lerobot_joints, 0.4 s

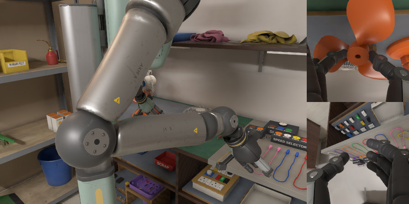R joints -47 23 0 135 -2 -48 -66, 350 -279 947, 64 0 -77, 0 100 0, 29, tips 0 -24 145, 23 23 147, 0 22 147, -23 23 147. L joints -24 71 -64 125 56 -51 -30, 248 392 880, 51 27 -82, -42 91 4, 32, tips 0 26 144, 23 -89 140, 0 -24 146, -23 -78 145. Torso joints 910. Base. Camera -153 -753 1369, 31 90 -31, 94 -34 -2
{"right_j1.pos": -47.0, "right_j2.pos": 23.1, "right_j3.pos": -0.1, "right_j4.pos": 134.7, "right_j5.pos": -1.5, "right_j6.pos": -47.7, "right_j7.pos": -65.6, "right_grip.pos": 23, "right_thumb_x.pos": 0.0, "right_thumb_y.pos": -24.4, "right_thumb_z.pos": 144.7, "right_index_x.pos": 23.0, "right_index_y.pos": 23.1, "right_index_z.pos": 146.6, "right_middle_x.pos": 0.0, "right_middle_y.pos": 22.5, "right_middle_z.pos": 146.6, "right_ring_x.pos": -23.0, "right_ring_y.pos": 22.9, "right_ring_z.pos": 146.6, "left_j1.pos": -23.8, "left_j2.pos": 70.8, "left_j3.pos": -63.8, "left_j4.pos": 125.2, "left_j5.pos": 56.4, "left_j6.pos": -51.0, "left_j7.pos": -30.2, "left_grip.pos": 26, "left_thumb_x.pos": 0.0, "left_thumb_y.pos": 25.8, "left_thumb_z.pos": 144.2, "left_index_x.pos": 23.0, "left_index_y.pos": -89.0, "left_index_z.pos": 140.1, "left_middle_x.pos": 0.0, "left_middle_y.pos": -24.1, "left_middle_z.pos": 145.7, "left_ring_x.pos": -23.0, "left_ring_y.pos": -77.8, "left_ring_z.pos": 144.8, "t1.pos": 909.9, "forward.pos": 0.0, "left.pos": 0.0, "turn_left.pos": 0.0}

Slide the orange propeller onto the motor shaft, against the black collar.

{"right_j1.pos": -46.9, "right_j2.pos": 23.0, "right_j3.pos": -0.2, "right_j4.pos": 134.5, "right_j5.pos": -1.4, "right_j6.pos": -47.5, "right_j7.pos": -65.8, "right_grip.pos": 24, "right_thumb_x.pos": 0.0, "right_thumb_y.pos": -24.5, "right_thumb_z.pos": 144.6, "right_index_x.pos": 23.0, "right_index_y.pos": 23.1, "right_index_z.pos": 146.6, "right_middle_x.pos": 0.0, "right_middle_y.pos": 22.0, "right_middle_z.pos": 146.5, "right_ring_x.pos": -23.0, "right_ring_y.pos": 23.1, "right_ring_z.pos": 146.0, "left_j1.pos": -40.2, "left_j2.pos": 61.4, "left_j3.pos": -59.2, "left_j4.pos": 115.7, "left_j5.pos": 81.0, "left_j6.pos": -26.0, "left_j7.pos": -27.5, "left_grip.pos": 14, "left_thumb_x.pos": 0.0, "left_thumb_y.pos": 5.1, "left_thumb_z.pos": 136.4, "left_index_x.pos": 23.0, "left_index_y.pos": -88.8, "left_index_z.pos": 140.4, "left_middle_x.pos": 0.0, "left_middle_y.pos": 6.8, "left_middle_z.pos": 132.7, "left_ring_x.pos": -23.0, "left_ring_y.pos": -78.7, "left_ring_z.pos": 144.6, "t1.pos": 911.0, "forward.pos": -0.1, "left.pos": 0.1, "turn_left.pos": 0.0}
